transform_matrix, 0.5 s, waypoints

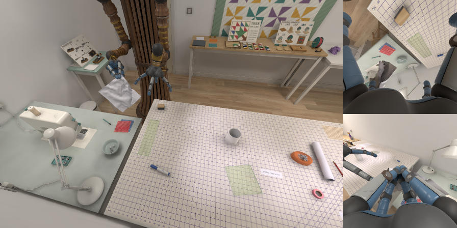R 594 27 1234, 79 60 -14, 35 -62 -70, 0, tips 0 -9 183, 12 -1 184, -2 8 183, -14 1 182. L 548 260 1128, 34 -15 -93, -7 98 -19, 195, tips 0 137 159, 138 0 162, 0 -138 162, -138 0 162. Base. Camera 1340 614 1811, -63 -17 -76, -22 97 -4
right matrix: 0.504 0.349 0.790 0.594 -0.504 -0.624 0.597 0.027 0.701 -0.699 -0.139 1.234; gripper: 0.000; thumb: 0.000 -0.009 0.183; index: 0.012 -0.001 0.184; middle: -0.002 0.008 0.183; ring: -0.014 0.001 0.182
left matrix: -0.938 -0.075 0.338 0.548 -0.133 0.979 -0.154 0.260 -0.319 -0.189 -0.929 1.128; gripper: 0.195; thumb: 0.000 0.137 0.159; index: 0.138 0.000 0.162; middle: 0.000 -0.138 0.162; ring: -0.138 0.000 0.162
base: 0.000 0.000 0.000

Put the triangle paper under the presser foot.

right matrix: 0.502 0.351 0.791 0.595 -0.504 -0.624 0.597 0.027 0.703 -0.698 -0.136 1.234; thumb: 0.000 0.006 0.175; index: -0.011 0.000 0.173; middle: 0.000 -0.013 0.172; ring: 0.005 0.000 0.171
left matrix: -0.938 -0.075 0.337 0.549 -0.133 0.979 -0.153 0.260 -0.319 -0.189 -0.929 1.128; thumb: 0.000 0.137 0.158
base: 0.009 -0.021 -0.001
